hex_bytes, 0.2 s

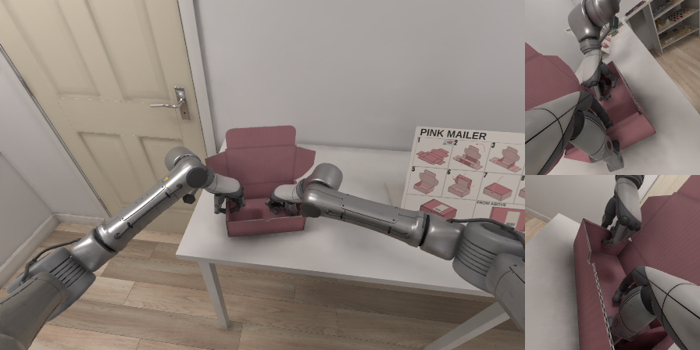R 61 643 512, 0 100 1, -83 0 56, 15, tips 16 27 119, 18 71 120, 7 47 78, -11 44 70. L -99 607 503, -2 100 2, -97 -1 -24, 4, tips 17 -31 121, 21 -52 120, 7 -50 64, -11 -46 60. Base. Camera 646, 0 67 74, 100 0 0

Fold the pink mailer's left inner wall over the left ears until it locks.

7FD8017CF800800800CC28008008008008008008008008008008008007F48077A3800800800FFF800800800800800800800800800800800800800800800
